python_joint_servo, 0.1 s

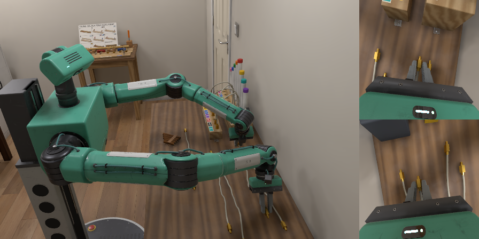R joints 94 18 -114 54 87 -87 -54, 769 -260 59, -1 -40 -92, -100 -1 1, 15. L joints 93 10 -114 52 87 -90 -48, 763 181 61, 1 44 -90, 100 0 1, 15. Torso joints 527. Base. Camera 456 -1064 921, 2 87 -49, 100 -5 -6
right.servo_j([1.635, 0.309, -1.998, 0.942, 1.527, -1.522, -0.946])
right.gripper.move(0.015)
left.servo_j([1.624, 0.172, -1.988, 0.913, 1.513, -1.574, -0.830])
left.gripper.move(0.015)
torso.move(0.527)
base.move(0.000, 0.000, 0.000)

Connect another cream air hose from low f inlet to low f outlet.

right.servo_j([1.659, 0.410, -1.880, 1.028, 1.628, -1.468, -0.932])
right.gripper.move(0.000)
left.servo_j([1.661, 0.293, -1.873, 1.041, 1.606, -1.518, -0.817])
left.gripper.move(0.000)
